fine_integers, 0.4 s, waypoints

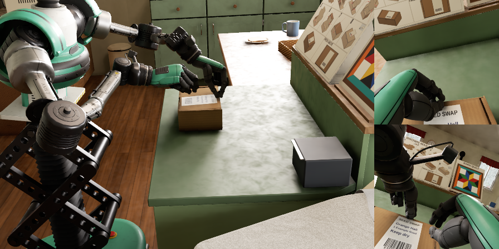R 460 -53 128, 56 32 -77, 82 -8 56, 2, tips 16 40 123, 23 56 124, 6 58 125, -10 40 65, -21 39 58. L 545 13 85, 13 -36 -93, -95 -31 -1, 0, tips 16 -44 123, 24 -53 125, 5 -46 121, -10 -41 60, -21 -40 55. Base. Camera 536 -1267 567, -7 91 -42, 100 5 -5
45995,-5323,12824,19525,19914,9795,201,1554,3981,12309,2328,5593,12442,640,5773,12467,-994,4046,6486,-2145,3898,5818,54526,1344,8486,23337,-16945,4667,0,1633,-4354,12323,2408,-5286,12539,509,-4563,12076,-1015,-4129,6016,-2111,-4017,5464,0,0,0

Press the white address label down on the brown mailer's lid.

49879,-7150,13017,22019,21647,10228,308,1548,3766,12410,2384,5737,12486,641,5671,12404,-993,4029,6613,-2145,3898,5918,54559,1483,8040,23362,-16915,4603,57,1632,-4553,12223,2308,-5086,12440,534,-5127,12484,-1031,-4140,5924,-2127,-4026,5404,5,-4,0
